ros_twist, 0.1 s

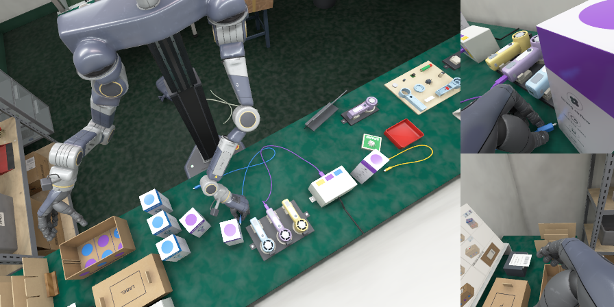R 426 -519 392, 71 -2 -71, -3 -100 0, 93, tips 15 -7 124, 21 101 125, 3 100 125, -13 101 122, -27 98 106. L 543 -8 16, 34 -16 -93, -42 -91 1, 0, tips 15 -35 126, 16 -55 126, 6 -44 75, -10 -40 66, -22 -39 60. Base. Camera 766 -14 1111, -44 7 -90, 39 91 -12

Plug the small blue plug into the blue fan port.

right_twist: {linear: {x: 0.000, y: 0.000, z: 0.000}, angular: {x: 0.00, y: 0.00, z: 0.00}}
right_gripper: {position: 0.093}
right_thumb: {thumb_x: 0.000, thumb_y: 0.000, thumb_z: 0.000}
right_index: {index_x: 0.000, index_y: 0.000, index_z: 0.000}
right_middle: {middle_x: 0.000, middle_y: 0.000, middle_z: 0.000}
right_ring: {ring_x: 0.000, ring_y: 0.000, ring_z: 0.000}
right_little: {little_x: 0.000, little_y: 0.000, little_z: 0.000}
left_twist: {linear: {x: 0.000, y: 0.000, z: 0.000}, angular: {x: 0.00, y: 0.00, z: 0.00}}
left_gripper: {position: 0.000}
left_thumb: {thumb_x: 0.010, thumb_y: -0.072, thumb_z: -0.038}
left_index: {index_x: 0.012, index_y: 0.084, index_z: -0.039}
left_middle: {middle_x: 0.000, middle_y: 0.000, middle_z: -0.020}
left_ring: {ring_x: 0.000, ring_y: 0.000, ring_z: -0.020}
left_little: {little_x: 0.000, little_y: -0.009, little_z: -0.012}
cmd_vel: {linear: {x: 0.000, y: 0.000}, angular: {z: 0.00}}
